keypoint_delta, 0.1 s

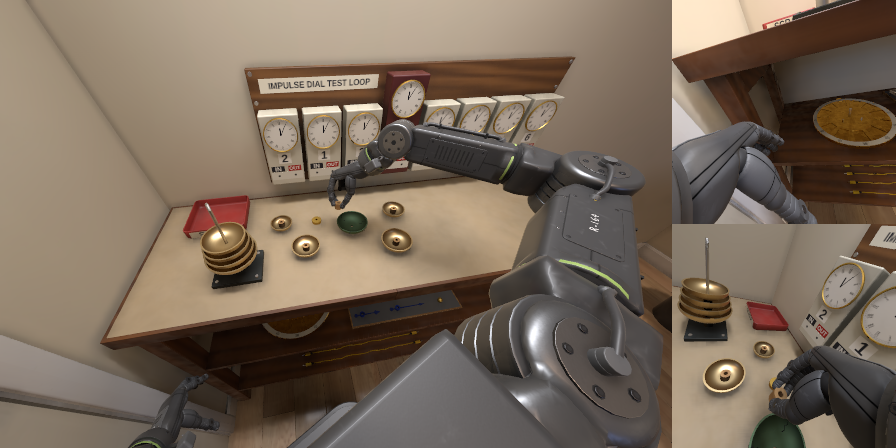R 7 356 440, -17 95 -25, -82 0 57, 9, tips 13 28 104, 20 50 105, 4 51 105, -8 34 48, -18 35 43. L -274 606 78, 35 90 24, 60 -1 -80, 81, tips 13 10 103, 18 -89 104, 3 -89 105, -11 -90 102, -24 -88 86. Base. Head -33 44. Camera 1312, 0 70 72, 100 0 0

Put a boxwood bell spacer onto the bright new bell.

R446451474497500503511500490t501514495i498493498m500493497r500500500l500501499 L500500500 B500500500
